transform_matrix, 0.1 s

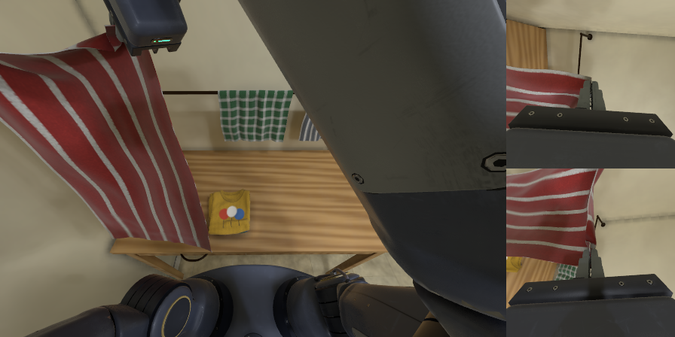R 321 165 1555, 61 61 -50, 41 29 86, 2. L 316 457 1554, 90 9 -42, 42 4 91, 2. Base. Head 0 49. Camera 48 2 1597, 66 0 -75, 0 -100 0
right matrix: -0.675 0.409 0.614 0.321 0.734 0.294 0.612 0.165 0.070 0.864 -0.499 1.555; gripper: 0.002
left matrix: -0.094 0.418 0.904 0.316 0.996 0.041 0.085 0.457 -0.001 0.908 -0.420 1.554; gripper: 0.002
base: 0.000 0.000 0.000
head: 0.000 0.851

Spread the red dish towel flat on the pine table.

right matrix: -0.675 0.410 0.613 0.321 0.734 0.291 0.614 0.164 0.073 0.864 -0.497 1.556; gripper: 0.000
left matrix: -0.094 0.420 0.903 0.315 0.996 0.043 0.083 0.457 -0.004 0.906 -0.422 1.556; gripper: 0.000
head: -0.002 0.851
